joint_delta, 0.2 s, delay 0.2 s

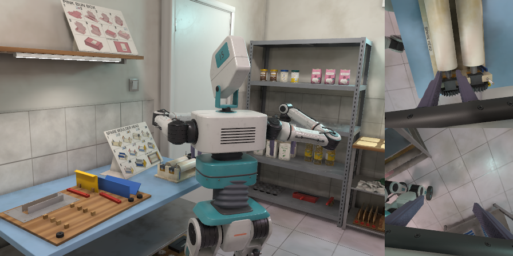R joints -58 68 84 135 99 -115 25, 220 -439 172, 0 0 -100, 0 -100 0, 128. L joints 92 5 -95 70 -87 86 9, 507 -14 85, 0 0 -100, 82 57 0, 37. Torso joints 379. Base. Camera -1252 620 635, 93 -32 -19, -32 -95 3

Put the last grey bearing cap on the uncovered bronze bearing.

R500501499499500501499500 L491494495491495494496515 B500500500
